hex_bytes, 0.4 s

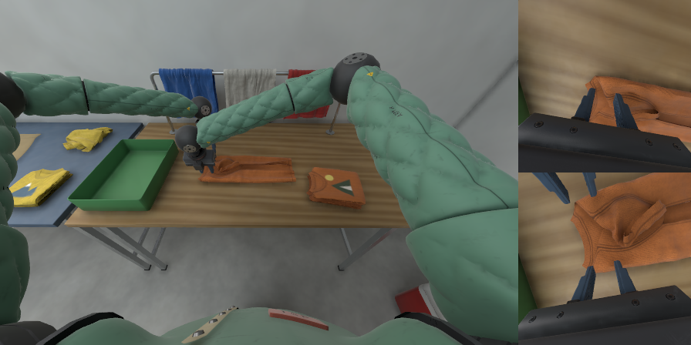R -224 537 520, 1 97 26, 100 -1 0, 35. L -238 540 652, 0 99 -14, 100 0 0, 34. Base. Head 0 46. Camera 603, 0 73 69, 100 0 0

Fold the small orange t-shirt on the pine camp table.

7DA7648B6800800800AF081B80288F800800800B13800800800800800
